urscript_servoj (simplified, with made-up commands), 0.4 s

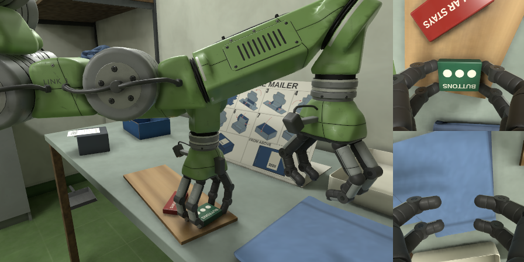R joints 30 4 76 31 56 -143 -63, 500 -440 930, 0 0 -100, 1 100 0, 40, tips 19 -28 130, 18 28 131, -18 28 131, -18 -28 131. L joints -55 25 39 32 140 118 29, 396 -250 822, 0 0 -100, 97 24 0, 56, tips 18 37 146, 18 -35 145, -18 -34 145, -18 37 146. Torso joints 686. Base. Camera 136 -671 1141, 48 84 -27, 86 -50 -2
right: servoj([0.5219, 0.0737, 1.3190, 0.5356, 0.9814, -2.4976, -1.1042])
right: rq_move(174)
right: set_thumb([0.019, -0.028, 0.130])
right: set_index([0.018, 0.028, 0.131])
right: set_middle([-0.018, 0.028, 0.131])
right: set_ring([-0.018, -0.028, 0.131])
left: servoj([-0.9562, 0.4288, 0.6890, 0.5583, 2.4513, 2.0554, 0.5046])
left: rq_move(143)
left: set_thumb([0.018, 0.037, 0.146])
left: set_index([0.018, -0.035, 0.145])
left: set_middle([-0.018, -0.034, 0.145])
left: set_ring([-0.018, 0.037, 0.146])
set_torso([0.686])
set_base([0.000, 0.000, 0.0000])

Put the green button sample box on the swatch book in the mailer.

right: servoj([0.5201, 0.0709, 1.3227, 0.5360, 0.9818, -2.4992, -1.1015])
left: servoj([-0.9052, 0.2643, 0.9169, 0.6291, 2.3229, 2.2716, 0.4675])
left: rq_move(173)
left: set_thumb([0.018, 0.032, 0.145])
left: set_index([0.018, -0.027, 0.144])
left: set_middle([-0.018, -0.026, 0.143])
left: set_ring([-0.018, 0.027, 0.145])
set_base([0.000, 0.000, 0.0001])
